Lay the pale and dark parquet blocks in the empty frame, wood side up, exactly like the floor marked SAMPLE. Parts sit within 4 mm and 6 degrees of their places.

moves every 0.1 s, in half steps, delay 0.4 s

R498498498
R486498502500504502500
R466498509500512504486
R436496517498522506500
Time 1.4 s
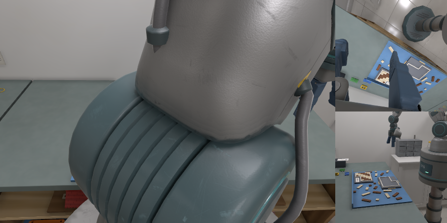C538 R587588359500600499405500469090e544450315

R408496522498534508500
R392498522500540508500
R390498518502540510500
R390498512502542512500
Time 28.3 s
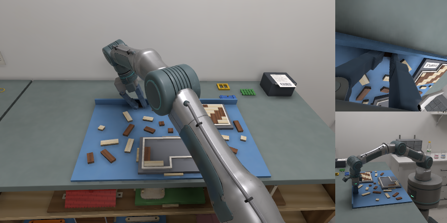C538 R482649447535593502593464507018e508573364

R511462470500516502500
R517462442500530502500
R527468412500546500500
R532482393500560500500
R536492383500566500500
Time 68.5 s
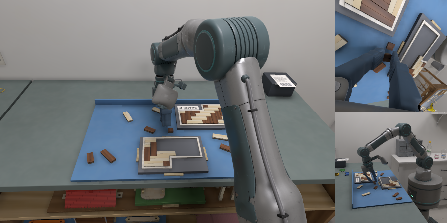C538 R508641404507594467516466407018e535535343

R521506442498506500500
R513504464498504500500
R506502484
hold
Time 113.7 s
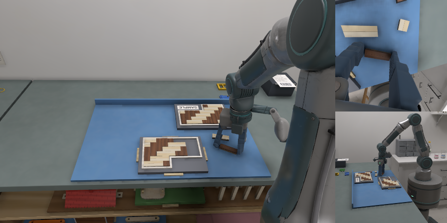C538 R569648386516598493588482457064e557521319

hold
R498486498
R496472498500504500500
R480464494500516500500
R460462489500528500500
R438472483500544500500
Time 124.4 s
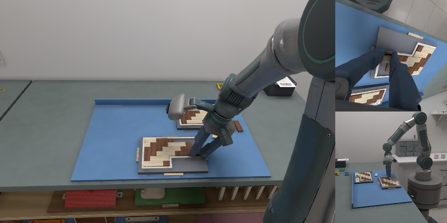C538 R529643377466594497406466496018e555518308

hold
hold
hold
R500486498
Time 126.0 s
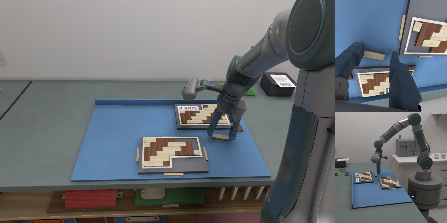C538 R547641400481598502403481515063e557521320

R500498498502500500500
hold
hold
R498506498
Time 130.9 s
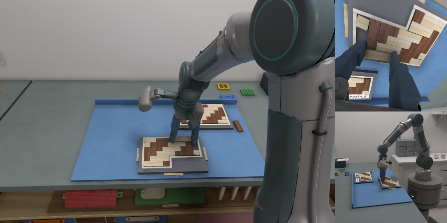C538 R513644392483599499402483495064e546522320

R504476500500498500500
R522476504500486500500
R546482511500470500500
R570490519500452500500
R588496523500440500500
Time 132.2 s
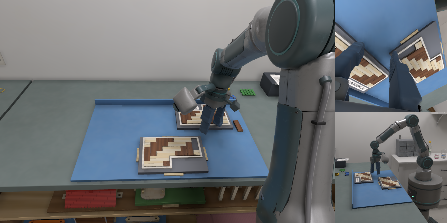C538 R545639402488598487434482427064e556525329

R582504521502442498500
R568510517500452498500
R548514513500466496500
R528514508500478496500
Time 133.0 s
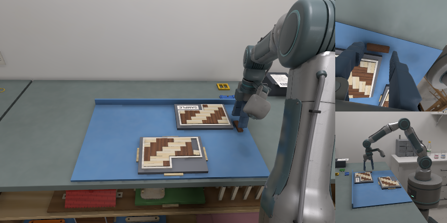C538 R579642411501598482507482402064e565532340

R498500500
R498508498
R498516496
R498518496
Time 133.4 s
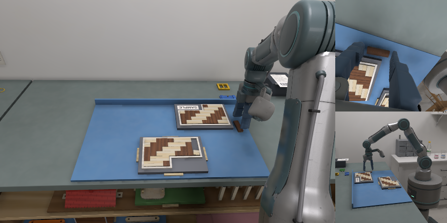C538 R580643411502599483510483402064e565532340

R498516498
R498512498
R498506498
hold
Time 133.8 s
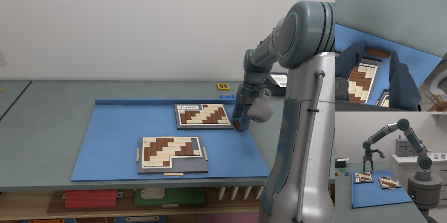C538 R579645411502599483510483402064e565532341

hold
R500498496500500500494
hold
hold
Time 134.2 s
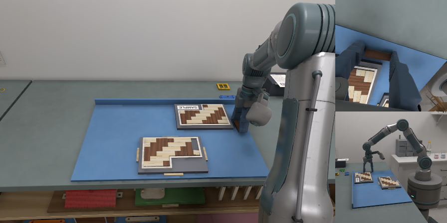C538 R579648411502599483510483402064e565533342

hold
hold
hold
R498486498
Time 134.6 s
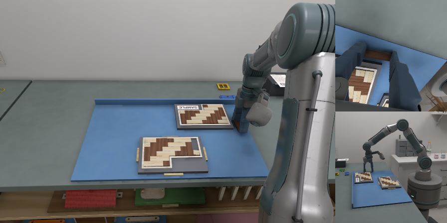C538 R579648411502599483510483402060e565533342

R494472496
R476462486
R455462469
R431472455500502498500
R413484445
R405492440498502500500
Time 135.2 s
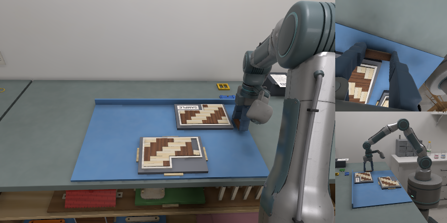C538 R577644410502599483510483402060e564531339

R405496438498504502500
R405498438
R407498440500504502500
R417500447
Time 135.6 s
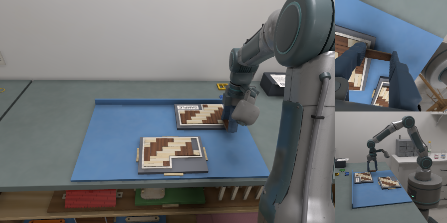C538 R560640400503598483508483402060e557525329

R429504455
R451508467498502502500
R468506481
R486504492
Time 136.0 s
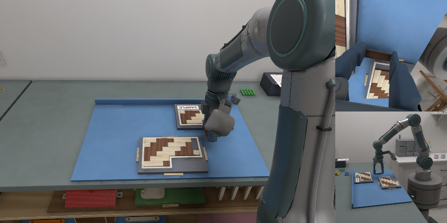C538 R541640388503599483506483402060e551522321

R496500496
hold
hold
R500500498
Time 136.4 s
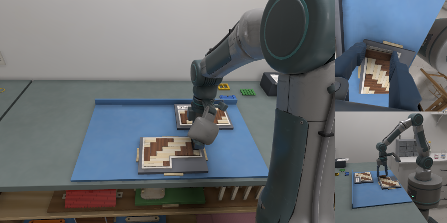C538 R533641383502598483505482402060e549521319

R500502498
R500504498500500502500
R500504498
R498502494
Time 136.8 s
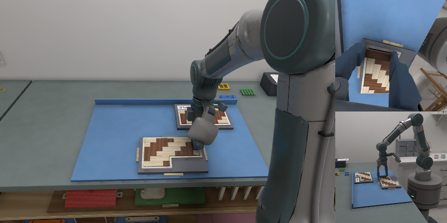C538 R533642383502598482505482402060e549521319

R498500490
hold
R500500496502500500504
hold
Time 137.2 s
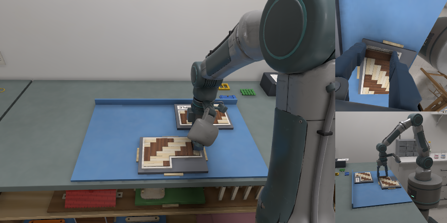C538 R533643383501598482505482402060e549521320

R500498498500500500500
hold
hold
hold
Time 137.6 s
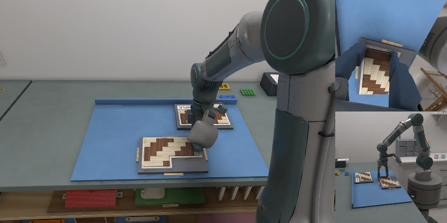C538 R533643382501599483505483402060e549521319

hold
R500486498
R500472500500500500526
R498446506
R498424512
R496404516
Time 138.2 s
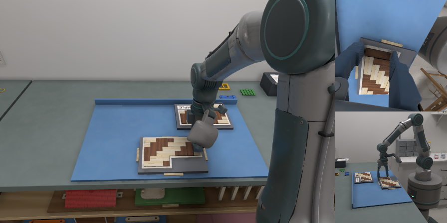C538 R533643382501598483505483402064e549521319

R496398516
R496410512
R498434508
R500464504
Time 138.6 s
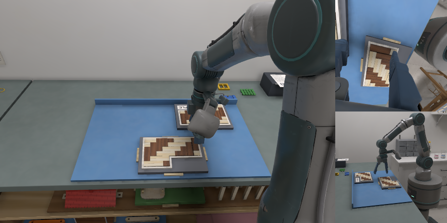C538 R533633383501598483505483402090e550520314

hold
hold
hold
hold
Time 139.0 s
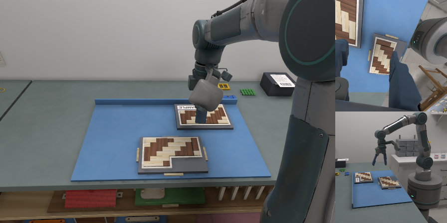C538 R532614387501599483505483402090e551518309

hold
hold
hold
hold
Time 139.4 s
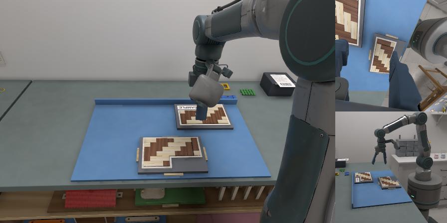C538 R532613387501598483505483402090e551518310

hold
hold
hold
hold
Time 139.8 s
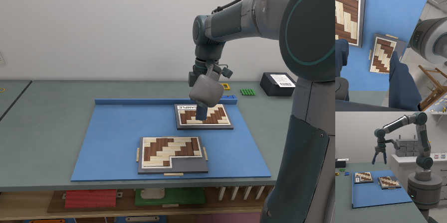C538 R532613387501598483505482402090e551518310

hold
hold
hold
hold
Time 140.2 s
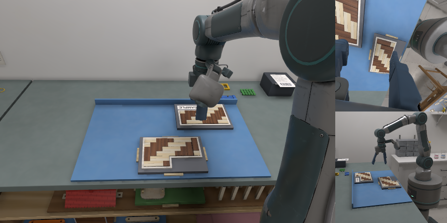C538 R532613387501598483505482402090e551518310

done
